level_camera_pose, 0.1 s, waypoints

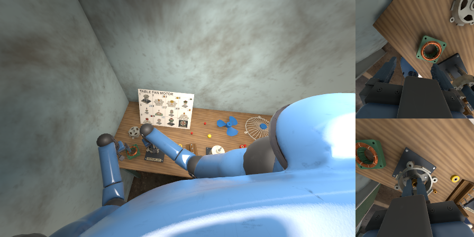R -165 837 314, 0 100 0, 82 0 57, 15. L -364 833 254, 0 100 0, 83 0 56, 94. Base. Camera 1757, 0 84 54, 100 0 0
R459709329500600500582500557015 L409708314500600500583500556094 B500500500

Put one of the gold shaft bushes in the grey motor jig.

R459712328500600499582500557000
